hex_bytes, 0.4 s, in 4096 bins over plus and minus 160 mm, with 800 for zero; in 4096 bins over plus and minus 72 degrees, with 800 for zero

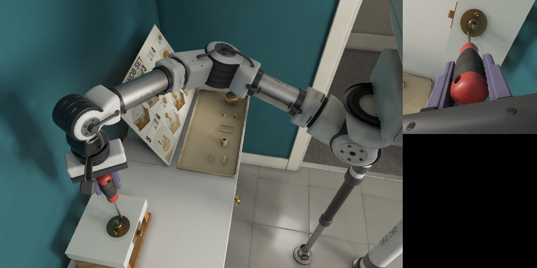R -217 639 392, 0 100 0, -94 0 -35, 33. Base. Camera 926, -1 76 65, 100 1 0

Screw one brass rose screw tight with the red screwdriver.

7F78028087EE7F431DC85800800800
